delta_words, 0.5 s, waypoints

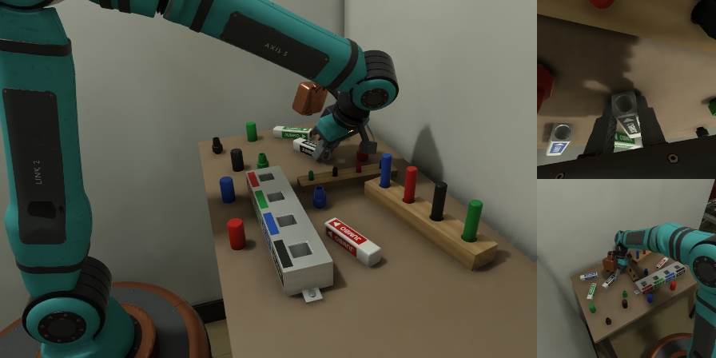R 89 384 781, -35 82 45, -79 0 -62, 25. Camera 402, -4 49 87, 100 9 0

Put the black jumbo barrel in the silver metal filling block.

R left 10 up 60 near 50 tipnear 12 cw 28 tipright 5 close 24
